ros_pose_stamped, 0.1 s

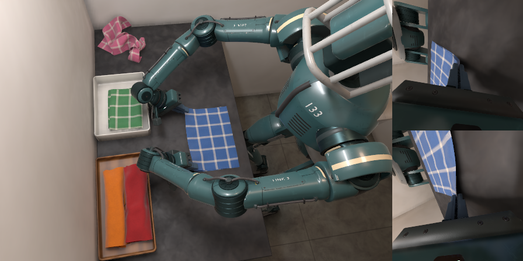R 407 -179 25, -72 4 -70, 70 0 -72, 3. L 408 51 26, -71 -3 -70, 70 0 -71, 2. Camera 511 372 1063, -12 -40 -91, -99 15 6
right_pose: {position: {x: 0.4071, y: -0.1792, z: 0.0254}, orientation: {x: -0.655, y: -0.647, z: 0.262, w: 0.289}}
right_gripper: {position: 0.0027}
left_pose: {position: {x: 0.4080, y: 0.0508, z: 0.0259}, orientation: {x: -0.649, y: -0.655, z: 0.284, w: 0.262}}
left_gripper: {position: 0.0025}

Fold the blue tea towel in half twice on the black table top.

right_pose: {position: {x: 0.4096, y: -0.1788, z: 0.0232}, orientation: {x: -0.660, y: -0.653, z: 0.250, w: 0.276}}
right_gripper: {position: 0.0040}
left_pose: {position: {x: 0.4102, y: 0.0510, z: 0.0227}, orientation: {x: -0.653, y: -0.661, z: 0.273, w: 0.249}}
left_gripper: {position: 0.0000}
